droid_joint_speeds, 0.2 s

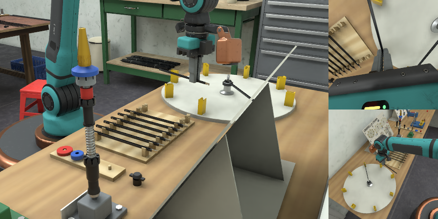R joints -9 8 100 0 71 7, 718 100 100, 1 -1 -100, -3 100 -1, 4. Camera 1351 -613 403, -67 63 -39, 68 73 2

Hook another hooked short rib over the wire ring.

[-0.42, -0.05, 0.06, 0.03, -0.01, 1.11, 0.96]
